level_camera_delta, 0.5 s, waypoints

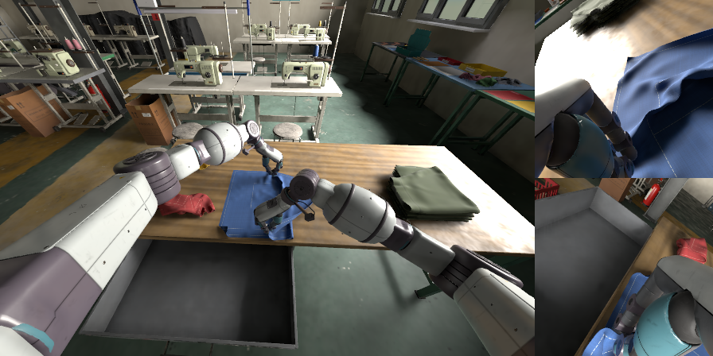R 3 629 352, -1 100 -1, -100 -1 -6, 0, tips 20 50 153, 31 62 155, 8 61 154. L 24 631 672, -1 100 0, -100 -1 3, 0, tips 20 -51 152, 31 -66 155, 5 -63 154. Base. Head 0 45. Camera 1471, 0 71 71, 100 0 0

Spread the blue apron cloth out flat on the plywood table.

R499501499500500500500t506536483i497474487m499487493 L498502500500500501501t501498499i499502500m500500500 B500500500 E497499
